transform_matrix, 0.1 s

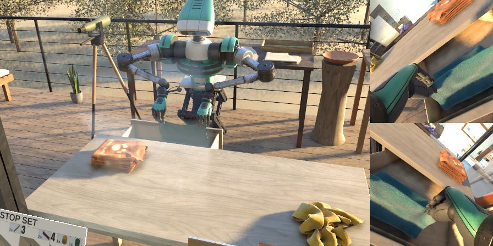R 473 -97 827, 5 5 -100, 100 2 5, 0, tips 15 44 124, 22 54 127, 3 47 125, -12 47 122, -27 49 110. L 459 129 819, 3 -5 -100, -100 -2 -3, 0, tips 15 -39 126, 21 -52 126, 6 -52 127, -13 -47 122, -27 -49 109. Base. Camera 2171 655 1733, -84 -31 -45, -32 95 -4
right matrix: -0.021 0.999 0.048 0.473 0.998 0.018 0.055 -0.097 0.054 0.049 -0.997 0.827; gripper: 0.000; thumb: 0.015 0.044 0.124; index: 0.022 0.054 0.127; middle: 0.003 0.047 0.125; ring: -0.012 0.047 0.122; little: -0.027 0.049 0.110
left matrix: 0.014 -0.999 0.029 0.459 -0.999 -0.015 -0.046 0.129 0.047 -0.029 -0.998 0.819; gripper: 0.000; thumb: 0.015 -0.039 0.126; index: 0.021 -0.052 0.126; middle: 0.006 -0.052 0.127; ring: -0.013 -0.047 0.122; little: -0.027 -0.049 0.109
base: 0.000 0.000 0.000

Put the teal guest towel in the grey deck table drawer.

right matrix: -0.022 0.996 0.082 0.486 0.998 0.018 0.055 -0.097 0.053 0.083 -0.995 0.812; thumb: 0.021 0.081 0.101; index: 0.018 0.029 0.114; middle: 0.005 0.037 0.119; ring: -0.012 0.048 0.122
left matrix: 0.012 -0.998 0.064 0.473 -0.999 -0.015 -0.046 0.129 0.047 -0.063 -0.997 0.804; thumb: 0.021 -0.084 0.100; index: 0.019 -0.029 0.114; middle: 0.005 -0.035 0.118; ring: -0.013 -0.048 0.122
